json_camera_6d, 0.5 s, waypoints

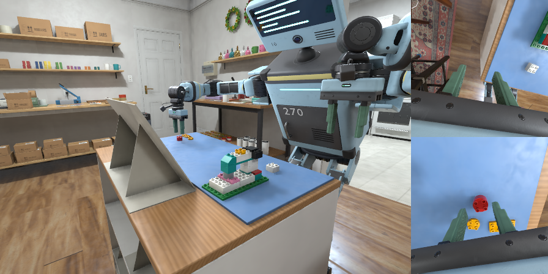R -145 -32 1138, 3 97 25, -69 -17 70, 46. L 338 -16 503, 3 97 24, -60 -18 78, 49. Base. Camera 304, -2 -97 -24
{"right": {"position": [-0.145, -0.032, 1.138], "rotation": [-0.722, 0.193, -0.665, -0.692, -0.166, 0.703], "gripper": 0.046}, "left": {"position": [0.338, -0.016, 0.503], "rotation": [-0.803, 0.167, -0.572, -0.595, -0.182, 0.783], "gripper": 0.049}, "base": [0.000, 0.000, 0.000]}

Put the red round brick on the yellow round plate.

{"right": {"position": [-0.145, -0.002, 1.148], "rotation": [-0.713, 0.194, -0.674, -0.701, -0.166, 0.693], "gripper": 0.046}, "left": {"position": [0.338, -0.016, 0.503], "rotation": [-0.803, 0.168, -0.572, -0.595, -0.182, 0.783], "gripper": 0.049}, "base": [0.000, 0.000, 0.000]}
